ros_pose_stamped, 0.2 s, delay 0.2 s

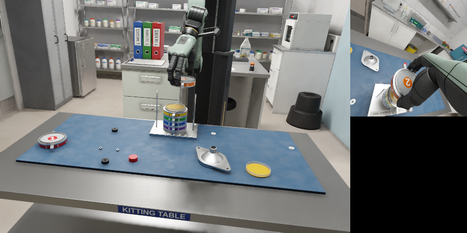R 459 201 250, 0 2 -100, 100 5 0, 93, tips 19 2 149, 31 114 150, 8 113 150, -13 51 67. Base. Camera 1317 778 510, -75 -53 -38, -59 81 4
pose: {position: {x: 0.4589, y: 0.2005, z: 0.2499}, orientation: {x: -0.688, y: -0.726, z: -0.005, w: 0.006}}
gripper: {position: 0.0926}
thumb: {thumb_x: 0.0190, thumb_y: 0.0019, thumb_z: 0.1489}
index: {index_x: 0.0314, index_y: 0.1137, index_z: 0.1502}
middle: {middle_x: 0.0083, middle_y: 0.1135, middle_z: 0.1500}
ring: {ring_x: -0.0135, ring_y: 0.0514, ring_z: 0.0674}
base: {forward: 0.0000, left: 0.0000, turn_left: 0.000}

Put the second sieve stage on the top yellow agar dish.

pose: {position: {x: 0.4648, y: 0.1751, z: 0.1782}, orientation: {x: -0.712, y: -0.702, z: -0.002, w: 0.002}}
gripper: {position: 0.0781}
thumb: {thumb_x: 0.0202, thumb_y: 0.0251, thumb_z: 0.1488}
index: {index_x: 0.0302, index_y: 0.1019, index_z: 0.1513}
middle: {middle_x: 0.0081, middle_y: 0.1033, middle_z: 0.1496}
ring: {ring_x: -0.0134, ring_y: 0.0510, ring_z: 0.0676}
base: {forward: -0.0001, left: 0.0000, turn_left: -0.001}
